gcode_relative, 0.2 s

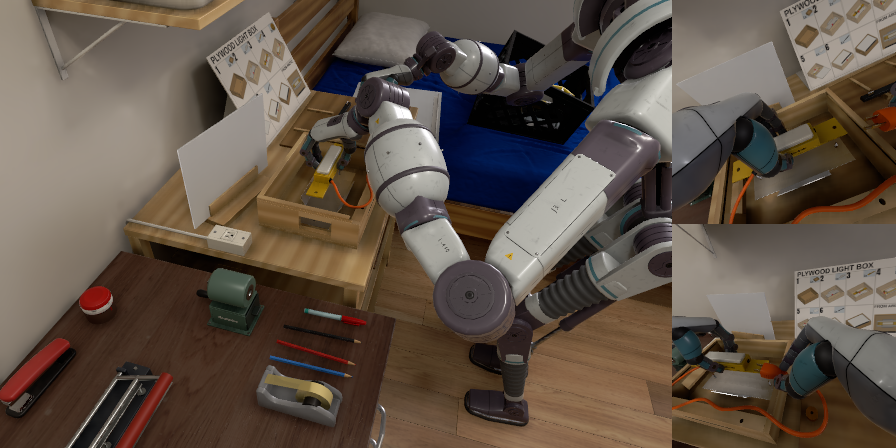R 605 -62 156, 9 64 -76, 100 -6 7, 2, tips 24 42 153, 24 72 154, 9 56 78. L 645 125 122, 1 -18 -98, -100 -2 -1, 34, tips 22 -38 153, 29 -93 155, 6 -93 154. Base. Camera 379 1039 764, 20 -72 -66, -95 -30 4

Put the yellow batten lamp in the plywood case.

T1 G91 G1 X0.0 Y0.2 Z-10.6 A0.0 B0.0 C0.0 S0.0
T2 G91 G1 X-0.2 Y0.1 Z-29.6 A0.0 B0.0 C0.0 S19.5
